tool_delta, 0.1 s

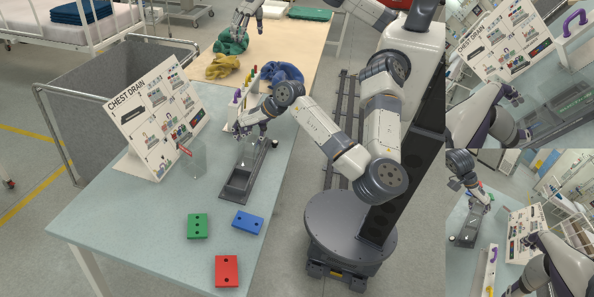R 101 373 1109, 0 100 0, -71 0 -70, 96, tips 15 -12 123, 21 106 124, 4 106 125, -13 107 122, -28 104 102. L 90 600 788, 0 100 0, 94 1 -34, 51, tips 15 -12 124, 24 -77 125, 6 -78 125, -10 -43 56, -22 -42 51. Camera 724, 0 63 77, 100 0 0

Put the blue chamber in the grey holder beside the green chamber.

R500500500t500500500 L500500501500500500498t500501500i500499500m500499500r500500500l500500500
